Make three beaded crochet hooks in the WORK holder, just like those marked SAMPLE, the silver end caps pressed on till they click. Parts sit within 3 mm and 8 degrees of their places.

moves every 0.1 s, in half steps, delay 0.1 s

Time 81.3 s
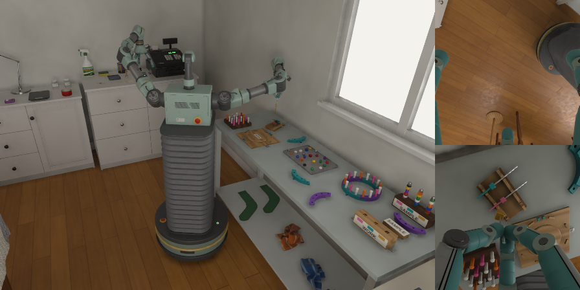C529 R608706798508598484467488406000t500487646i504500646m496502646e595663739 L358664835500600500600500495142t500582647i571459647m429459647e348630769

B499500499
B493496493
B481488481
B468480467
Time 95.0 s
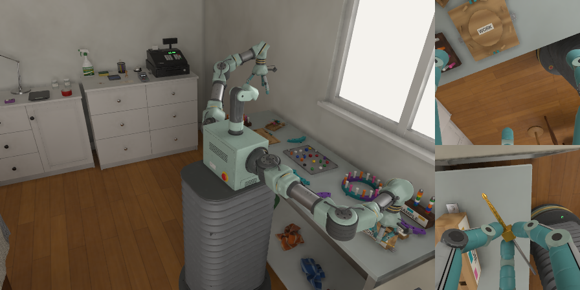C529 R663734482498600500400498508014t500485646i513507646m487507646e603685448 L562664720500600500555500417142t500582647i571459647m429459647e503630689

R502496511499454502500
R500496513499452502500
R500496513500452500500
R500494513500454500500
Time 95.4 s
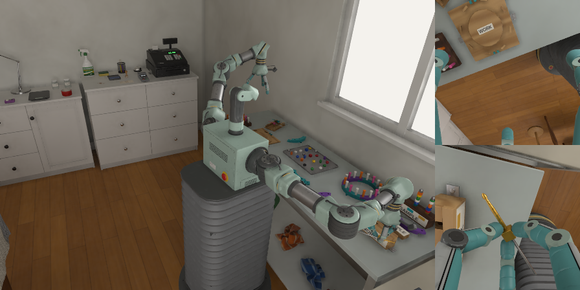C529 R663734484497600498402497483014t500485646i513507646m487507646e604684449 L562664720500600500555500417142t500582647i571459647m429459647e503630689

R500494513500454500500
R502496511502454501500
R502496511502454501500
R502496511502454501500
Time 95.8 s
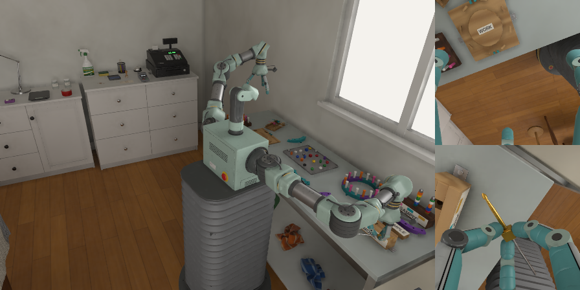C529 R664734486498600498410497456014t500485646i513507646m487507646e606683450 L562664720500600500555500417142t500582647i571459647m429459647e503630689

R500494513499454502500t500504498i496498499m504496498
R500496513499454502500
R500496513499454502500
R500496513500452500500
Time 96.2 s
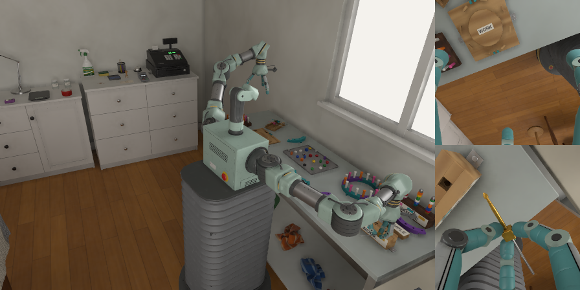C529 R665734488497600497427496432014t500485646i513507647m487507646e607683451 L562664720500600500555500417142t500582647i571459647m429459647e503630689

R500494513500452500500
R500494513500454500500
R500496513502454501500
R500496513502454501500
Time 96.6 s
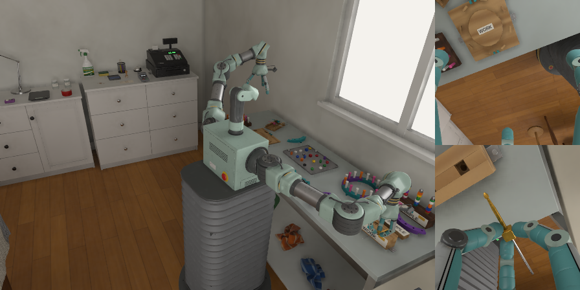C529 R665733490498600496449496414014t500485646i513508647m487507646e609683452 L562664720500600500555500417142t500582647i571459647m429459647e503630689

R502496511500454503500
R502496511499454502500i496497497m505498497
R502496511500454500500
R500496513500454500500
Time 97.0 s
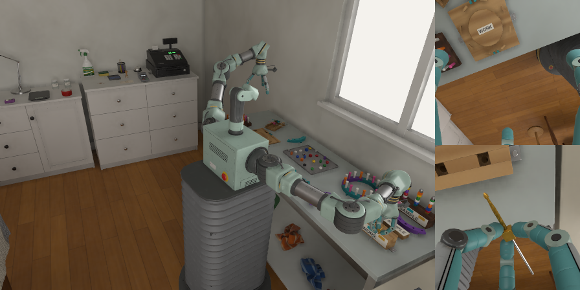C529 R666733492498600496476495403013t500485646i513507646m487507646e610682453 L562664720500600500555500417142t500582647i571459647m429459647e503630689

R500496513500454500500
R500496513500452500500e511492508
R500496513500452500500e511492508
R500496513500454503500e512494511
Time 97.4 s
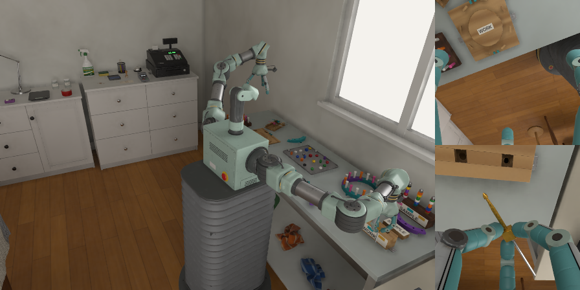C529 R667733494499600495504496400013t500486646i513507646m487507646e611682454 L562664720500600500555500417142t500582647i571459647m429459647e503630689

R500496513500454503500e512498511
R502496511499456502500e510494510 Le508502499
R500494510500460500500
R500494507500468500500
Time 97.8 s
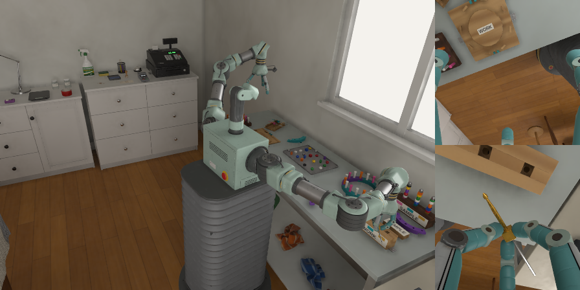C529 R667733497499600495532496405013t500486646i513507646m487507646e613681455 L562664720500600500555500417142t500582647i571459647m429459647e503630690

R498496506500476500500
hold
R499498502500494500500
hold
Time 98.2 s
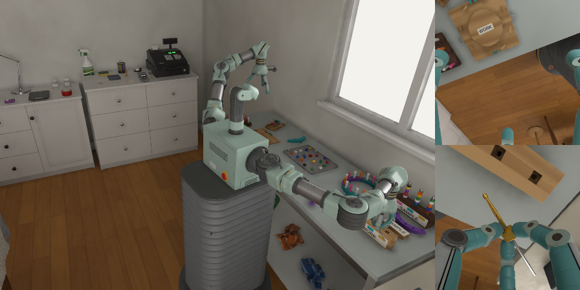C529 R667733498500600495544496410013t500486646i513507646m487507646e613681456 L562664720500600500555500417142t500582647i571459647m429459647e503630689

R497496500
hold
B500501501
B502507506
R497496500 B506519517
